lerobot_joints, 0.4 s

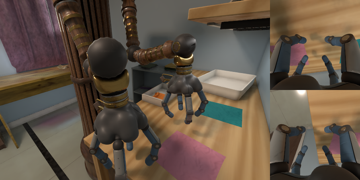R joints -23 17 46 98 -10 -103 -67, 643 -381 859, 13 0 -99, 75 65 10, 92, tips 0 -56 179, 56 0 179, 0 56 179, -56 0 179. L joints -45 26 24 81 -13 -99 -35, 674 -62 861, 12 0 -99, -57 82 -7, 91, tips 0 58 179, 53 0 178, 0 -53 178, -53 0 178. Torso joints 482. Base. Camera 825 -540 1178, -62 68 -40, 75 66 -4
{"right_j1.pos": -22.6, "right_j2.pos": 17.4, "right_j3.pos": 46.4, "right_j4.pos": 97.9, "right_j5.pos": -9.7, "right_j6.pos": -103.0, "right_j7.pos": -66.6, "right_grip.pos": 47, "right_thumb_x.pos": 0.0, "right_thumb_y.pos": -56.3, "right_thumb_z.pos": 179.2, "right_index_x.pos": 56.2, "right_index_y.pos": 0.0, "right_index_z.pos": 178.9, "right_middle_x.pos": -0.2, "right_middle_y.pos": 55.8, "right_middle_z.pos": 179.0, "right_ring_x.pos": -56.0, "right_ring_y.pos": 0.0, "right_ring_z.pos": 179.2, "left_j1.pos": -45.1, "left_j2.pos": 26.3, "left_j3.pos": 24.0, "left_j4.pos": 81.2, "left_j5.pos": -13.3, "left_j6.pos": -98.7, "left_j7.pos": -34.9, "left_grip.pos": 46, "left_thumb_x.pos": 0.0, "left_thumb_y.pos": 57.7, "left_thumb_z.pos": 178.5, "left_index_x.pos": 52.6, "left_index_y.pos": 0.0, "left_index_z.pos": 178.1, "left_middle_x.pos": -0.1, "left_middle_y.pos": -52.7, "left_middle_z.pos": 178.1, "left_ring_x.pos": -53.2, "left_ring_y.pos": 0.0, "left_ring_z.pos": 178.3, "t1.pos": 481.6, "forward.pos": 0.0, "left.pos": 0.0, "turn_left.pos": 0.0}

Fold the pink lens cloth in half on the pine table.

{"right_j1.pos": -21.5, "right_j2.pos": 21.4, "right_j3.pos": 44.6, "right_j4.pos": 92.5, "right_j5.pos": -13.1, "right_j6.pos": -102.0, "right_j7.pos": -65.4, "right_grip.pos": 47, "right_thumb_x.pos": 0.0, "right_thumb_y.pos": -56.4, "right_thumb_z.pos": 179.1, "right_index_x.pos": 56.3, "right_index_y.pos": 0.0, "right_index_z.pos": 178.9, "right_middle_x.pos": -0.2, "right_middle_y.pos": 56.1, "right_middle_z.pos": 179.1, "right_ring_x.pos": -56.4, "right_ring_y.pos": 0.0, "right_ring_z.pos": 179.3, "left_j1.pos": -43.1, "left_j2.pos": 30.5, "left_j3.pos": 23.9, "left_j4.pos": 73.8, "left_j5.pos": -14.2, "left_j6.pos": -96.2, "left_j7.pos": -34.2, "left_grip.pos": 48, "left_thumb_x.pos": 0.0, "left_thumb_y.pos": 56.0, "left_thumb_z.pos": 178.2, "left_index_x.pos": 56.8, "left_index_y.pos": 0.0, "left_index_z.pos": 178.8, "left_middle_x.pos": -0.1, "left_middle_y.pos": -56.6, "left_middle_z.pos": 179.0, "left_ring_x.pos": -56.6, "left_ring_y.pos": 0.0, "left_ring_z.pos": 179.0, "t1.pos": 481.6, "forward.pos": 0.1, "left.pos": -0.1, "turn_left.pos": 0.0}
